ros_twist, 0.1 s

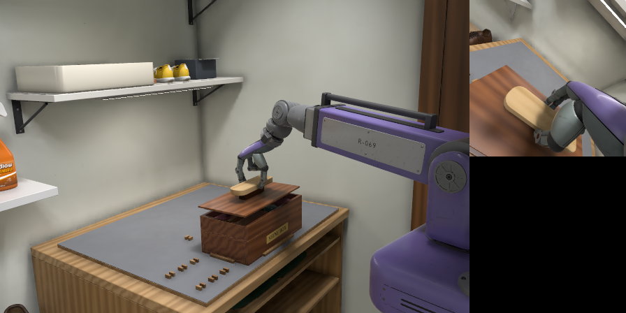R 648 -6 186, 0 0 -100, 97 24 0, 44, tips 15 16 122, 24 76 123, 6 76 123, -9 27 78, -16 29 61. Base. Camera -232 806 535, 74 -63 -22, -66 -75 -3

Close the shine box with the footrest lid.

twist: {linear: {x: -0.027, y: -0.008, z: -0.045}, angular: {x: 0.00, y: 0.00, z: 0.00}}
gripper: {position: 0.030}
thumb: {thumb_x: 0.000, thumb_y: 0.000, thumb_z: 0.000}
index: {index_x: 0.000, index_y: 0.000, index_z: 0.000}
middle: {middle_x: 0.000, middle_y: 0.000, middle_z: 0.000}
ring: {ring_x: 0.000, ring_y: 0.000, ring_z: 0.000}
little: {little_x: 0.000, little_y: 0.000, little_z: 0.000}
cmd_vel: {linear: {x: 0.000, y: 0.000}, angular: {z: 0.00}}
